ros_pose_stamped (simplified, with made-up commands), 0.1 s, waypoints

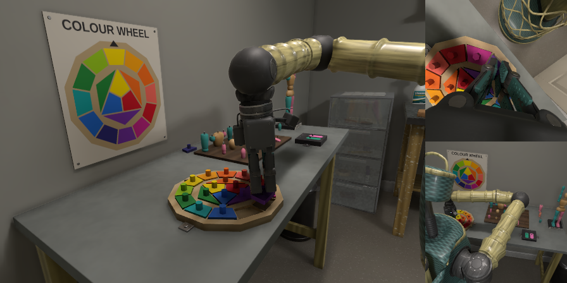R 410 216 64, -3 -10 -99, -78 62 -4, 8. Base. Camera 62 571 297, 80 -53 -27, -56 -83 -4
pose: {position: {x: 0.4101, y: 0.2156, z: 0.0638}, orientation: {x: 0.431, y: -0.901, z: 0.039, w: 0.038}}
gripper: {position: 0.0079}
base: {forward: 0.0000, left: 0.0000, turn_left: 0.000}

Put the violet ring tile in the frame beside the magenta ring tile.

pose: {position: {x: 0.4084, y: 0.2173, z: 0.0550}, orientation: {x: 0.431, y: -0.901, z: 0.039, w: 0.038}}
gripper: {position: 0.0000}
